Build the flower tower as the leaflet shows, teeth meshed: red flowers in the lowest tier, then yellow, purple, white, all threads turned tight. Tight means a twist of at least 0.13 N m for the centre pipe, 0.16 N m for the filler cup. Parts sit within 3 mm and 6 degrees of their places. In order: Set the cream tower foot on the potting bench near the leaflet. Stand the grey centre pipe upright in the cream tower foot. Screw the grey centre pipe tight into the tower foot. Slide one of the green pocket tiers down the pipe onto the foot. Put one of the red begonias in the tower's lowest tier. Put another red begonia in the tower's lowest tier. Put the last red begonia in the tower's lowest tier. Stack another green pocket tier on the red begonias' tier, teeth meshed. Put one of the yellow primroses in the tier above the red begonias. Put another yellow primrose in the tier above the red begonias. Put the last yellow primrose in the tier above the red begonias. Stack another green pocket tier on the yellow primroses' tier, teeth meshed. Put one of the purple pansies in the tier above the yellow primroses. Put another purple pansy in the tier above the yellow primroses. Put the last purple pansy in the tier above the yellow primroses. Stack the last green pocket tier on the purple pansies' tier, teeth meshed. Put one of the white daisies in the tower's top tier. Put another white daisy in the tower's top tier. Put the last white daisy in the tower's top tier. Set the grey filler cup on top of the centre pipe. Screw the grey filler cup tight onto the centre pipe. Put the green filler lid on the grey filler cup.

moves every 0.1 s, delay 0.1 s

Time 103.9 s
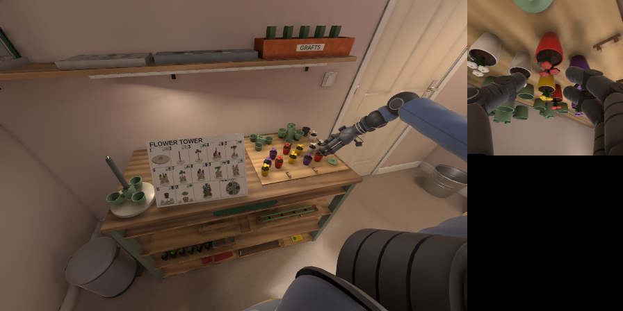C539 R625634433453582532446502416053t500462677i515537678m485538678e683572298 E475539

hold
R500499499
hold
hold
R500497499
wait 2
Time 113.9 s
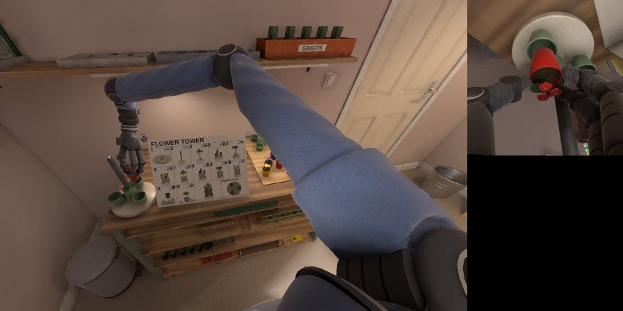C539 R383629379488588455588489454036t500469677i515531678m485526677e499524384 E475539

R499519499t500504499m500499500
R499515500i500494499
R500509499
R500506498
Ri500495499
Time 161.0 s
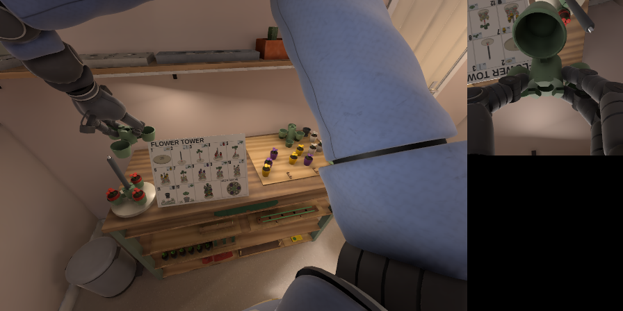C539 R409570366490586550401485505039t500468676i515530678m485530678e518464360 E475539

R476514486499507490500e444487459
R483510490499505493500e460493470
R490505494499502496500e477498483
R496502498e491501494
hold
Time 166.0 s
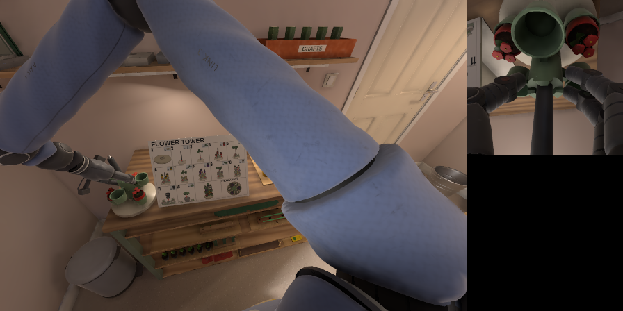C539 R385627364508589546401501517052t500462677i515536678m485536678e464487344 E475539

hold
hold
R500490498t500499500i500501500m500501500
R500482496
R499477485e502487491
R499475473499500500500e501484488
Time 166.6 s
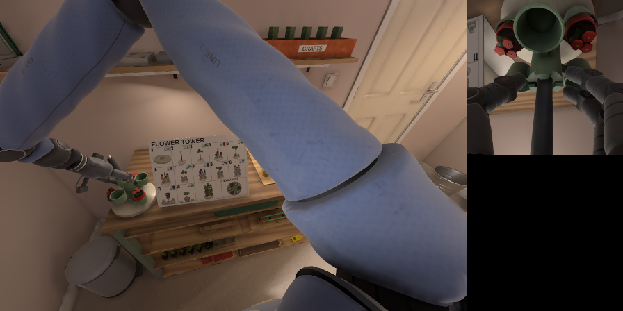C539 R385623363508589546401501517053t500462677i515537678m485537678e465484343 E475539

R508475467497500502500e513483498
R522478468494501503500e528483512
R535481474492502505500e541484523
R541483483491503505500e550486529
R546487494492506505500e553492532
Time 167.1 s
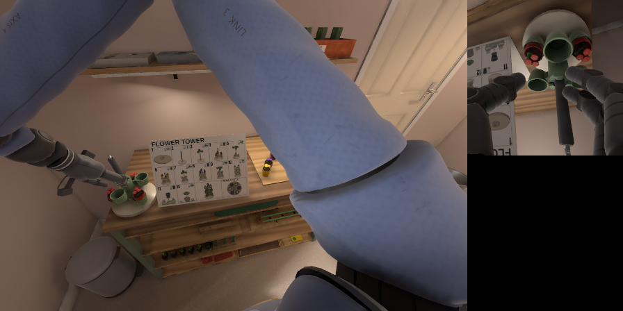C539 R395610347503593538402496518053t500461677i515537678m485537678e482472348 E475539

R549491505494508505500e555495532
R550494512496509504500e555498530
R551495515497510504500e556500528
R551495516497510504500e558501525
R550495516497510504500e559501522
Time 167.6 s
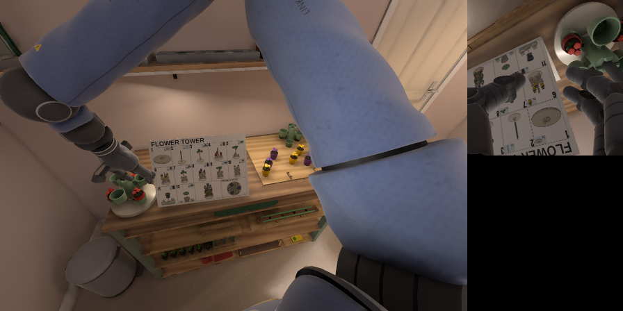C539 R419606351499595530406489532053t500461677i515537678m485537678e507469360 E475539

R549495516497510504500e560503519
R549494515497509504500e563505517
R549495515497509504500e564506514
R550495515497510504500e566508511
R550496515497510504500e567511508
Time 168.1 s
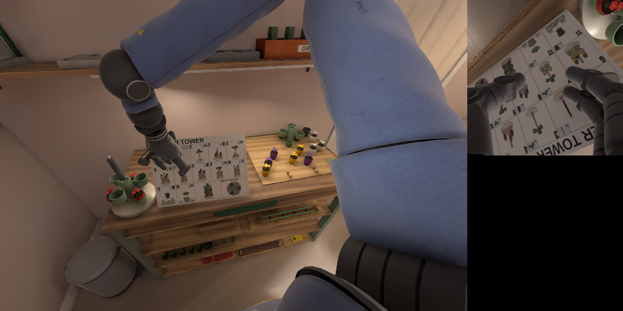C539 R447604360495597525415483549053t500461677i515537678m485537678e542470370 E475539

R550496515497510504500e568513504
R550496514497511503500e569515501
R550497513496511503500e569518498
R549498513496511504500e570520494
R551498514497511504500e571523491
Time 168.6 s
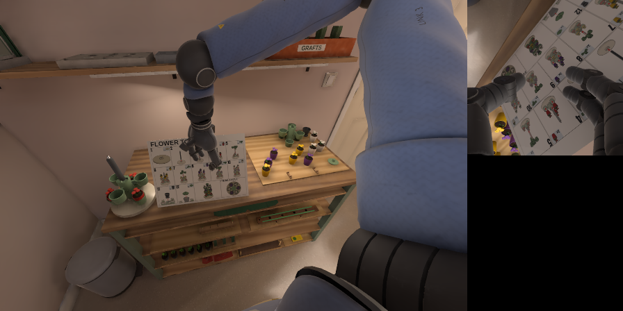C539 R478602369491598520430480568053t500461677i515537678m485537678e589479370 E475539

R551499513496511503500e569527488
R551500512496512503500e568530484
R550500513496512503500e567532481
R550500513496512503500e564534478
R549501514496512503500e560536476
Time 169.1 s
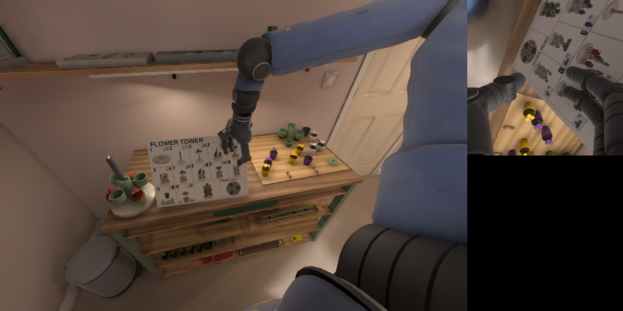C539 R503602376487598515446480582053t500461677i515537678m485537678e619492363 E475539

R548504516496512503500e555540476
R547506518497512503500e549540475
R545509519497511502500e542540477
R543511522497511502500e536539478
R541513524498511502500e529537480
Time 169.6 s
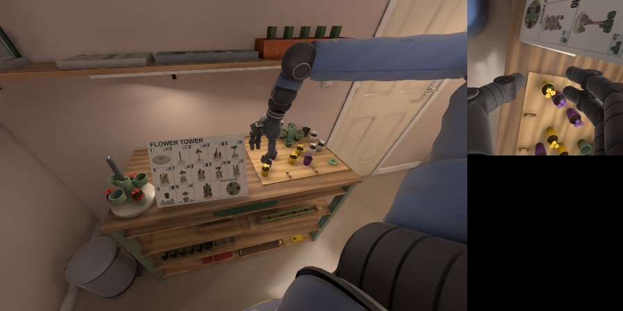C539 R532607388482598510469484594053t500461677i515537678m485537678e652518346 E475539

R540516527498512501500e525535483
R539519528498512501500e520532485
R537519529499511501500e517529486
R537519529499511501500e514525487
R537519529499511501500
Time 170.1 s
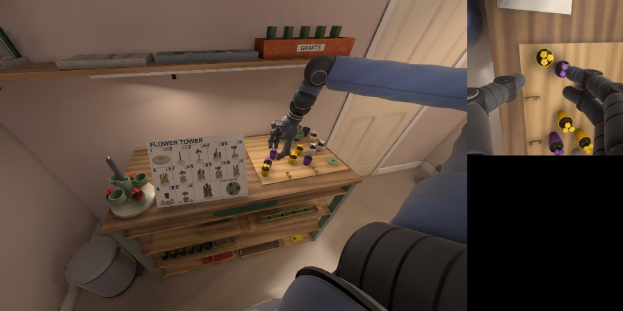C539 R552616402480597509489488599053t500461677i515537678m485537678e662532339 E475539

R537519530499511501500
R538520530499512501500
R538519529499511501500
R535517528499510501500
R530515525499510500500
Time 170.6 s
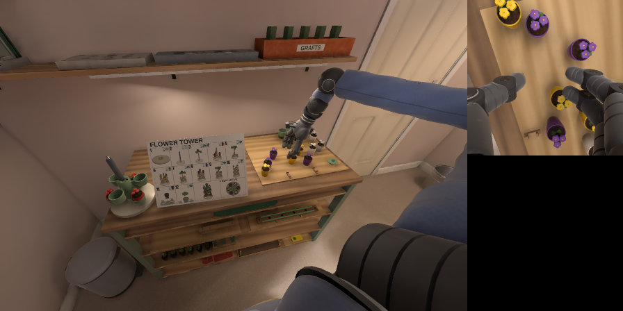C539 R573628419478597509510493599053t500461677i515537678m485537678e667543333 E475539

R521510518500507500500
R512505511501504500500
R505501504
hold
hold
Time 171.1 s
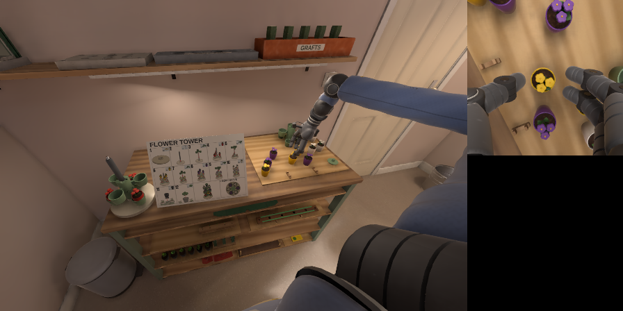C539 R583634427478597510521495598053t500461677i515537678m485537678e668546333 E475539

hold
hold
hold
R498497499
hold
hold
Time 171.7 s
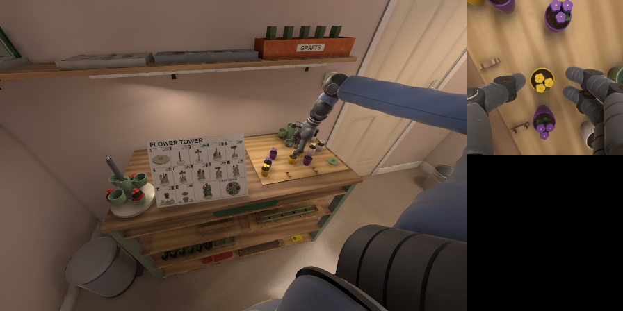C539 R583634428478597511521494598053t500461677i515537678m485537678e668545333 E475539

hold
R500503499
R499508499t500501500
R499513498t500504499i500497499m500497499
R499517498t500502500i500498500m500498500e499508502
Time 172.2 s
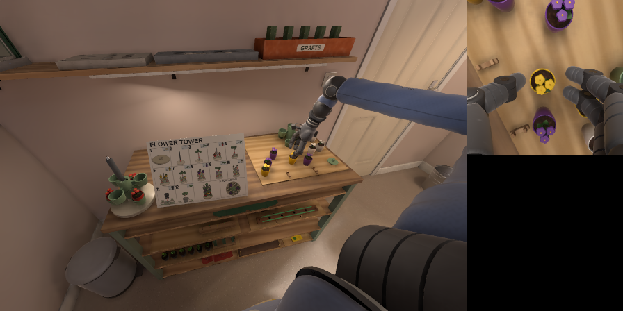C539 R583637428478597511521494598053t500462677i515537678m485537678e667546333 E475539

R499516498t500503500i500497500m500497500e499509502
R499513499500501500500t500499500i500499500m500500501e500506501
R499507499t500499500e500504501
R500503499500500501500t500499500
R500501498
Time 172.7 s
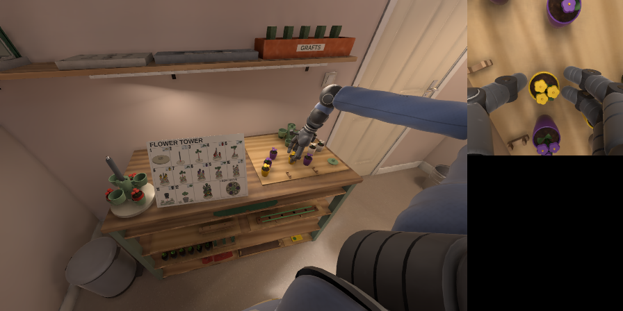C539 R583645427478597510522495597049t500463677i515534678m485535679e667548334 E475539

Rm500500499
hold
Rt500504500i500496500m500495500
Rt500505500
Rt500505500i500496500m500495500
Rt500501500i500499500m500499500
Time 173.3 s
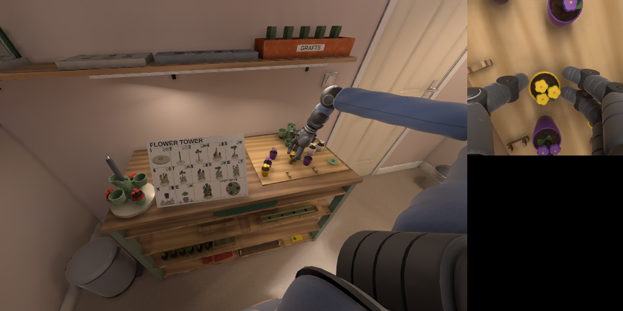C539 R583645427477597510522495597042t500467677i515531678m485531678e668549333 E475539

Rt500504499i500497500m500496499
Rt500507498i500495499m500494498
Rt500509498i500494499m500493498
Rt500508498i500495499m500492498
Rm500491498
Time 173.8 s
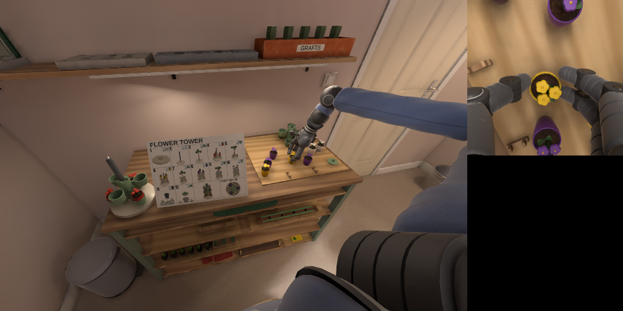C539 R583645427477597510522495597036t500470676i515526677m485531678e668549333 E475539

hold
Rt500505499m500492499
R499496499t500504499i500501500m500493499
R498486498
R495476494500499500500t500503500i500502501m500494499
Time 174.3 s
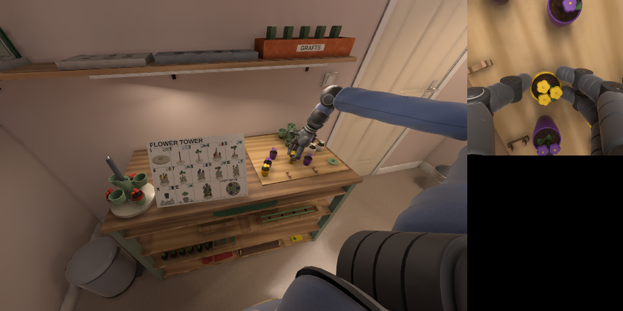C539 R582643427477597510522495597035t500471676i515524677m485531679e668549333 E475539

R485473483498496500500t500502500
R474474472496494501500
R467475467495493502500i500501500m500495499
R466476466495492502500t500502499i500502500m500496499
R466476465495491502500t500501499
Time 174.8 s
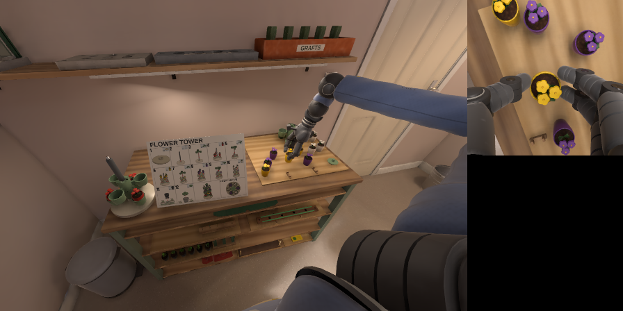C539 R571631415475597503513500599036t500470677i515526678m485531679e667547334 E475539

R465476465495491502500
R466477465495492502500t500503499m500495499e492487509
R466477465495492502500t500506499i500498500m500493499
R465477465495492502500t500507498i500496499m500492498
R464479467495492502500
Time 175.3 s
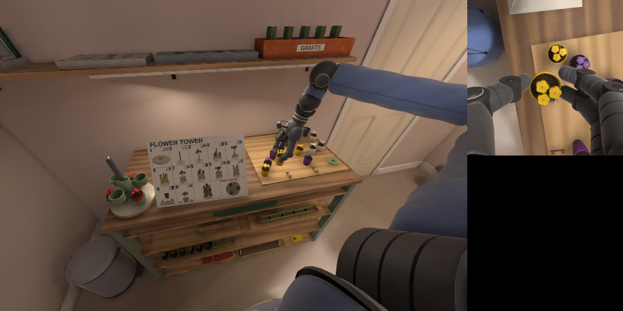C539 R551617394473596491496508600036t500470676i515526677m485531679e662540340 E475539

R462482470495491503500t500506499m500493498
R459484472495491503500t500504499i500501500e484483517
R457487475497492502500m500494498e481480519
R455489478498492502500t500503500e478482521
R452493481498492503500i500502501e474482523
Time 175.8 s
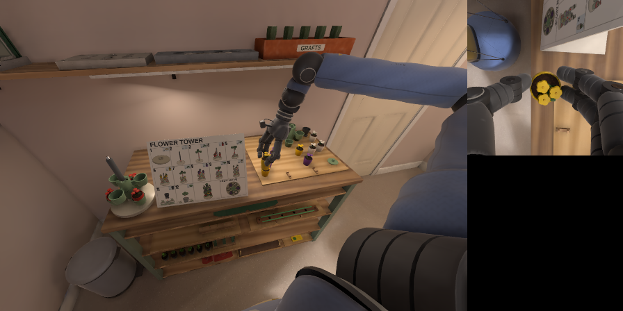C539 R531610381472594482482513598035t500470676i515525677m485531678e655531348 E475539

R451496484498492503500i500501501
R449497486499492503500m500495499
R448500488500492503500t500503499
R447500488500492503500t500502499i500501500m500496499e463486526
R448500488501492503500e461486524
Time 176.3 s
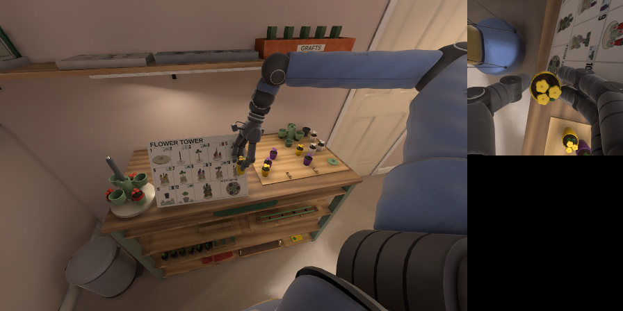C539 R504610373472593476466514593036t500470677i515526678m485531678e636521363 E475539

R448499489501493503500t500501499i500502500e459491524
R447499489500493503500t500503499i500501500e458493524
R447499488500492503500t500505499i500499500m500495499e456492522
R447499488501493503500t500507499i500497499m500493499e456494520
R446497489501493503500i500496499e454496519
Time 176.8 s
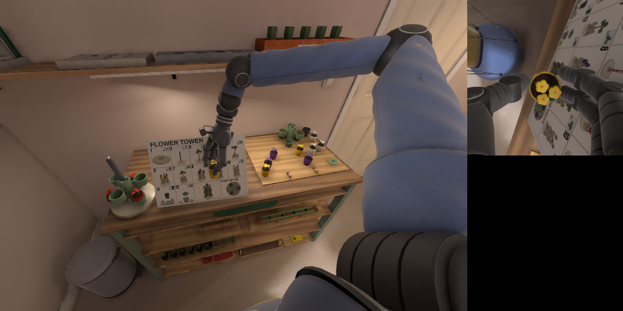C539 R473610367473592473451511587036t500470677i515527678m485531678e605512379 E475539

R447497488500493503500i500498499e454496517
R447498488500493503500t500503499m500493498e453497515
R447496488501493504500t500502499i500502500m500494498e453497512
R448496488501493503500t500501500i500502501m500495499e453499511
R448496489500493503500i500502501e453501510
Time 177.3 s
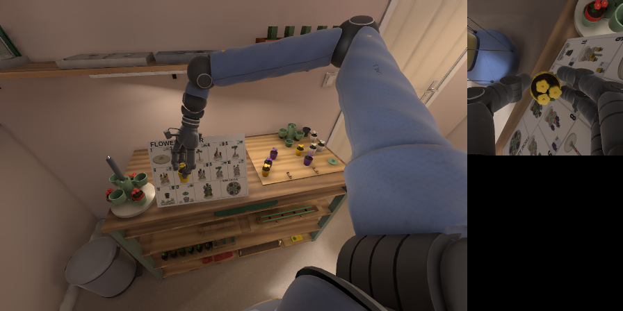C539 R444608361473591470439508579036t500470677i515526677m485531678e576508387 E475539

R448497489500493503500t500503499m500495499e453499507
R447497490501494503500e451499505
R450498494503495502500t500503499m500496499e452499503
R452500499504495501500e451497500
R455504509506497500500e450494496
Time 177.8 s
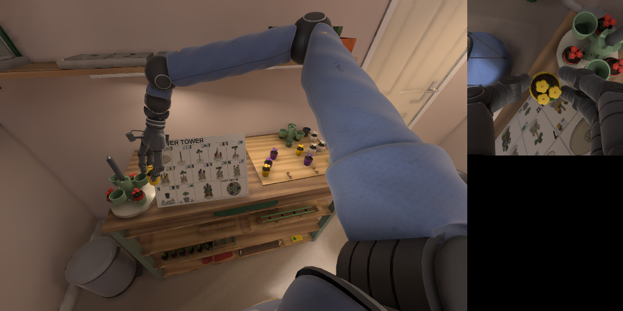C539 R419608358474591468431505572037t500469677i515527678m485531678e553507389 E475539

R458506518509499498500m500495499e450491493
R463507522511500497500e452489490
R468507523511501497500e456490489
R479505518509501498500
R487503512507501499500
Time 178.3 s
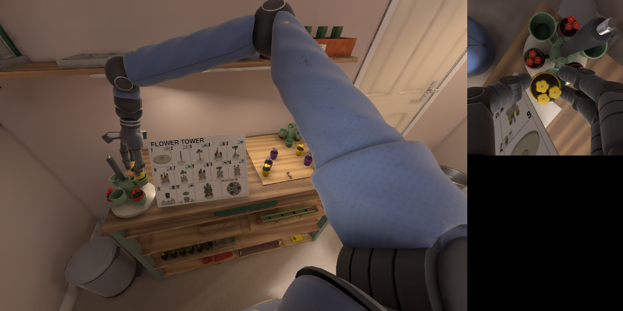C539 R398612370479596484429497571037t500469677i515527678m485531678e524501384 E475539

R494501505
hold
hold
hold
hold
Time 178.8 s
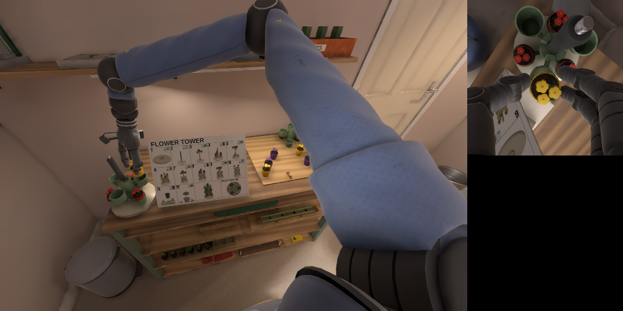C539 R397613371479597487430495571037t500469677i515527678m485531678e521500383 E475539

hold
R500499498
hold
R500499499
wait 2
R499504498
R500510498
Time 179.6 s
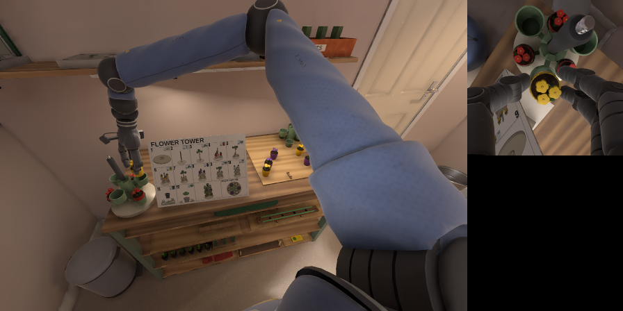C539 R397613371479597487430495571037t500469677i515527678m485531678e521500383 E475539

R500516498
R500520498e495511503
R499519498e494511503
R499514499
R500509499
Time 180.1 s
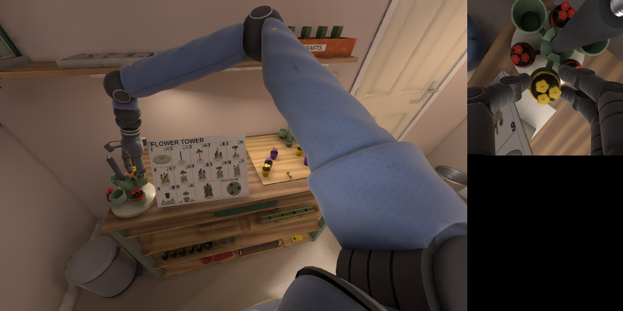C539 R397622371480597487430495571037t500469677i515527678m485531678e520505385 E475539

R501505499m500496499
R500501499t500501500m500499500
Rt500499500i500501500m500501500
Rt500498500i500503500m500502500
Rt500496500i500504500m500503500
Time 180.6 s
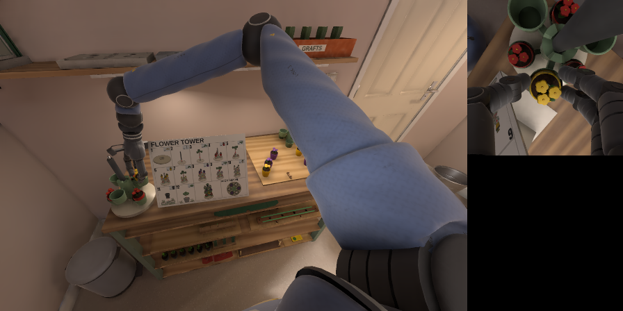C539 R397626371479597487430495571039t500468677i515528678m485532679e519508386 E475539

Rt500495500i500505500m500504500
Rt500495500i500506500m500504500
Rm500502500
Ri500503500
Ri500502500
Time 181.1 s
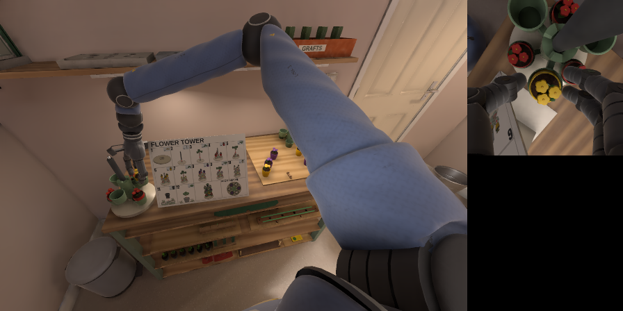C539 R397626371479597487430495571051t500462677i515535678m485536679e520508386 E475539

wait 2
R500492498i500501500m500501499
R500484498i500501500
R504474497501498500500t500499500m500501500
R510467495501495500500e514480495
R521464492502492502500e525476495
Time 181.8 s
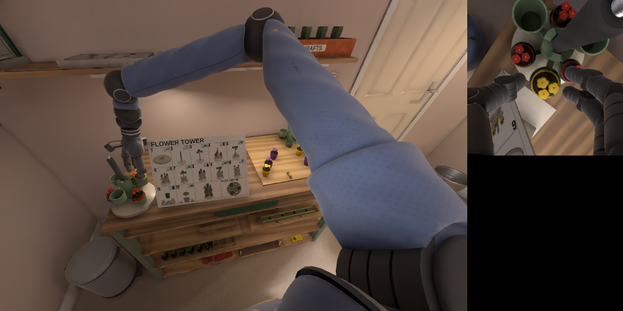C539 R398619370479597487429494570052t500462677i515536678m485537678e522504385 E475539

R532466489503488503500e537477496
R539472489504487503500e542481497
R543480492503488502500e543486498
R546490496502489500500
R549499499502490499500
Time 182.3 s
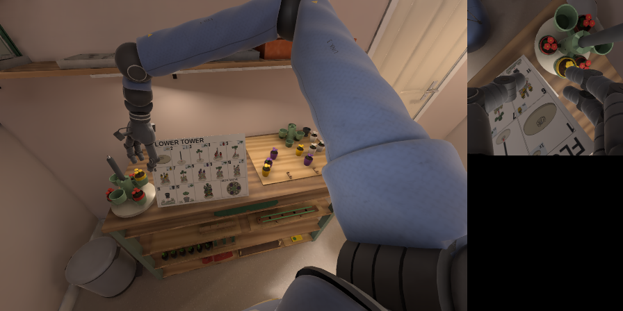C539 R418603366477597489416486552053t500461677i515537678m485537678e547491382 E475539

R550504500502492499500e543500499
R552506501502492498500e543500497
R552506501503492498500e543502496
R551506501502492498500e544503496
R551507501502492498500e544504495
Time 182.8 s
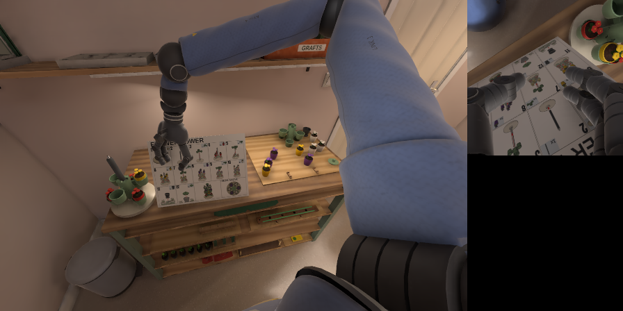C539 R444605367479597490409484538053t500461677i515537678m485537678e568490381 E475539

R552507502502493498500e546506493
R551507502502493498500e545507491
R551507503503492498500e545508490
R551507503503492498500e545510489
R551508504502493498500e545512487
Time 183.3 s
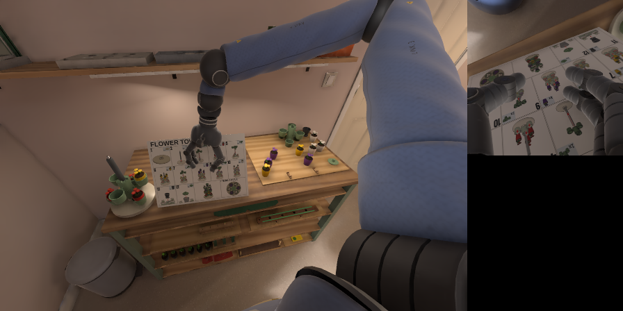C539 R473609369481598492404484523053t500461677i515537678m485537678e593493376 E475539

R551509505502493498500e545515486
R551509505502492498500e544515484
R550509506502492497500
R550509506502493497500
R551510506502493498500e544521479
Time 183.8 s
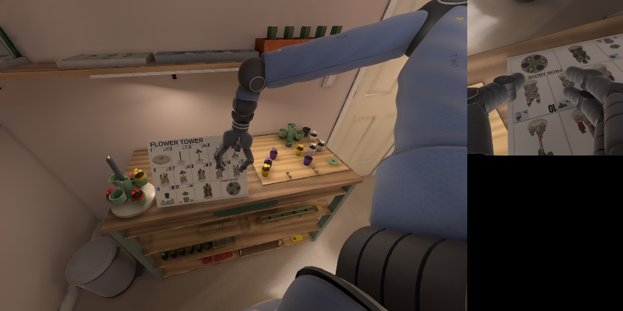C539 R504615373485599493401485507053t500461677i515537678m485537678e624504365 E475539

R550509507502492498500
R550509507503492497500
R548510508503493497500
R542511513502492497500e528521482
R534513519502492496500e516515490
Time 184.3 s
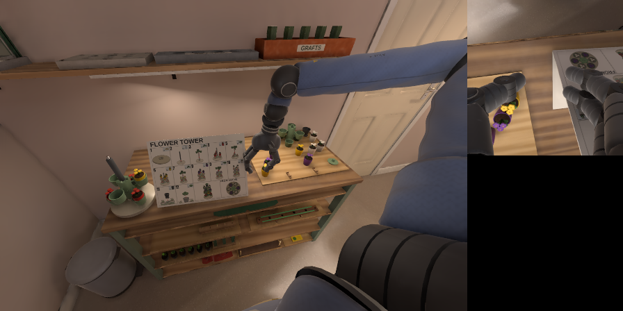C539 R529621377487599495401487493053t500461677i515537678m485537678e643515355 E475539

R523515528503492495500e501506501
R514517536503491494500e488497511
R506517539503491494500
R501516538503491494500
R500511528503494495500
